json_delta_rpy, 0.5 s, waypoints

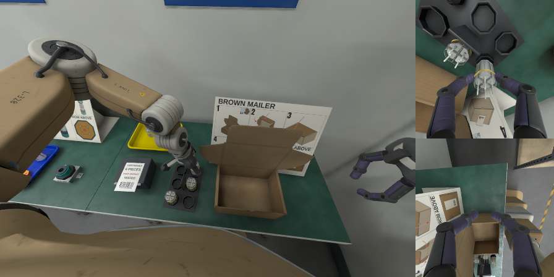R 293 -332 247, 0 0 -100, -100 0 0, 24, tips 0 -21 146, 0 20 147. L 332 122 68, 15 -14 -98, 68 73 0, 31, tips 0 24 145, 0 -23 146. Base. Head 12 52. Camera 93 14 588, 60 13 -79, 21 -98 0

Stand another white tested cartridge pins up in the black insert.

{"right": {"position": {"x": -0.1, "y": -0.5, "z": -0.2}, "rotation": {"roll": -0.3, "pitch": 0.0, "yaw": -0.2}, "thumb": {"thumb_x": 0.0, "thumb_y": -0.2, "thumb_z": -0.2}, "index": {"index_x": 0.0, "index_y": 0.3, "index_z": 0.1}}, "left": {"position": {"x": 0.5, "y": 1.0, "z": -3.4}, "rotation": {"roll": 0.1, "pitch": -0.4, "yaw": -1.0}, "grip": 0.13, "thumb": {"thumb_x": 0.0, "thumb_y": -16.2, "thumb_z": -5.6}, "index": {"index_x": 0.0, "index_y": 23.9, "index_z": -9.0}}, "base": {"forward": 0.0, "left": -0.2, "turn_left": 0.0}, "head": {"pan": -0.1, "tilt": -0.1}}
